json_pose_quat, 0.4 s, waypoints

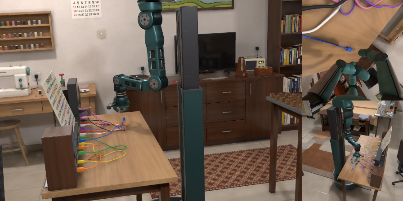R 281 -260 70, 7 -66 -75, 7 -74 66, 38, tips 0 30 107, 22 13 152, -22 13 152. Base. Camera 183 1849 628, -4 -97 -23, -100 6 -5
{"arm": {"position": [0.281, -0.260, 0.070], "rotation": [0.355, 0.934, 0.046, 0.019], "gripper": 0.038, "thumb": [0.000, 0.030, 0.107], "index": [0.022, 0.013, 0.152], "middle": [-0.022, 0.013, 0.152]}, "base": [0.000, 0.000, 0.000]}

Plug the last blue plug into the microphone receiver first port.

{"arm": {"position": [0.268, -0.291, 0.071], "rotation": [0.360, 0.933, -0.010, -0.002], "index": [0.022, 0.013, 0.151], "middle": [-0.022, 0.012, 0.151]}}
